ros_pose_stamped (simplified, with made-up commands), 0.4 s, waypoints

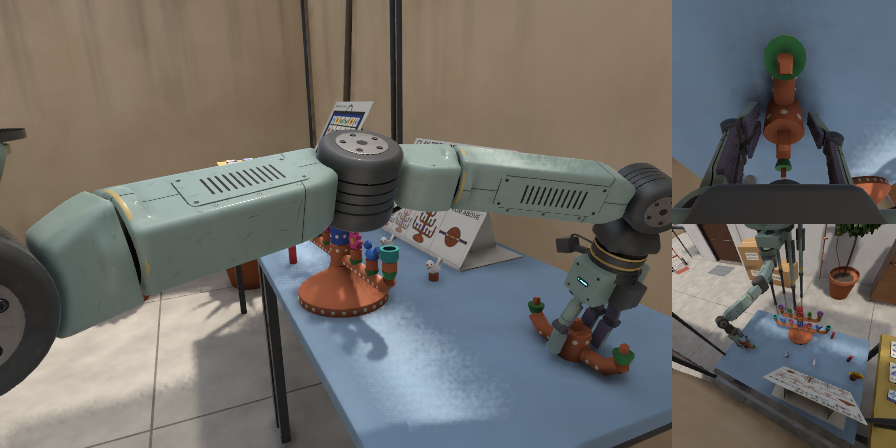R 912 102 32, -1 29 -96, -100 -1 1, 61. Base. Camera 386 -325 408, 31 91 -29, 94 -34 -5
pose: {position: {x: 0.9119, y: 0.1022, z: 0.0321}, orientation: {x: -0.701, y: 0.697, z: 0.107, w: 0.102}}
gripper: {position: 0.0610}
base: {forward: 0.0000, left: 0.0000, turn_left: 0.000}

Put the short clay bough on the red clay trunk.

pose: {position: {x: 0.9117, y: 0.1022, z: 0.0320}, orientation: {x: -0.701, y: 0.697, z: 0.106, w: 0.106}}
gripper: {position: 0.0340}
base: {forward: 0.0001, left: 0.0003, turn_left: 0.000}
